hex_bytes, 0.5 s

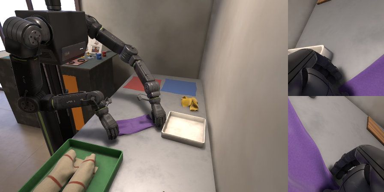R -145 559 623, -3 100 2, 77 4 -64, 26, tips 12 20 104, 18 59 105, 4 59 105, -10 59 103, -23 60 92. L 79 559 714, -3 100 6, -43 -7 90, 23, tips 13 -21 105, 18 -56 105, 3 -57 106, -11 -57 102, -23 -59 92. Base. Camera 1383, 1 48 88, 100 -3 0

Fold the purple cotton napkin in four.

7F57FE6FE800800800AC880080080080080080080080080080080080080080080080E81D6FD800800800B89800800800800800800800800800800800800800800800800800800
